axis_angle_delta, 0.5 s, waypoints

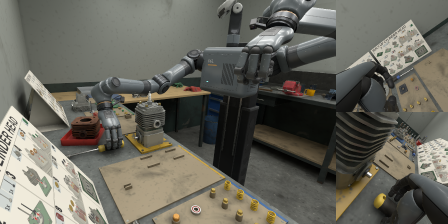R 690 -90 24, 0 -1 -100, 15 99 -1, 47, tips 17 15 123, 26 79 125, 6 79 125, -15 79 121. L 539 374 318, 0 0 -100, -100 0 0, 6, tips 17 -30 108, 25 -62 109, 6 -44 75, -13 -40 66. Base. Camera 977 584 379, -62 -73 -29, -77 64 4

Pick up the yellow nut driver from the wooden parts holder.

right position: 0.0 -0.1 -1.7; gripper: 4.7; thumb: 0.0 0.0 0.0; index: 0.0 0.0 0.0; middle: 0.0 0.0 0.0; ring: 0.0 0.0 0.0
left position: 0.0 0.0 0.0; gripper: 0.6; thumb: 0.0 0.0 0.0; index: 0.0 0.1 0.0; middle: 0.0 0.1 0.0; ring: 0.0 0.0 -0.1
base: 0.0 0.0 0.0
